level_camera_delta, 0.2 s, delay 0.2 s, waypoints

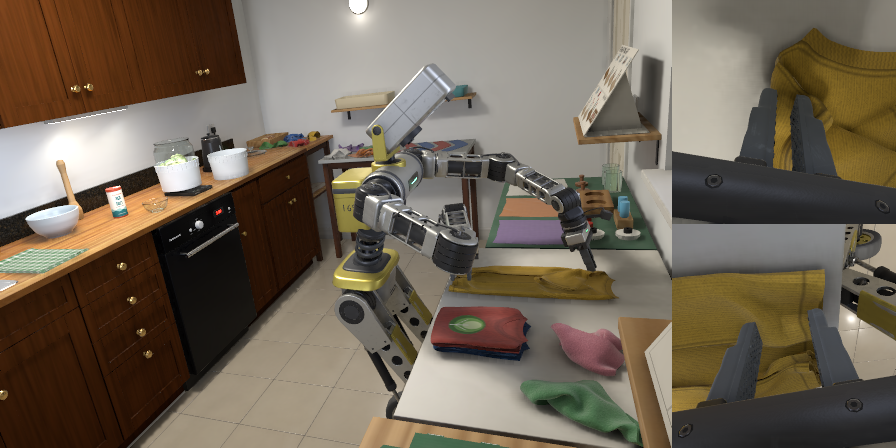R 279 655 1367, 6 98 20, -96 1 28, 36. L 650 668 1347, 28 94 -18, -53 0 -85, 13. Base. Camera 1501, -4 31 95, 99 14 0

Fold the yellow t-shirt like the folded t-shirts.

R497504500503511499500 L490504487501503501500 B500500500
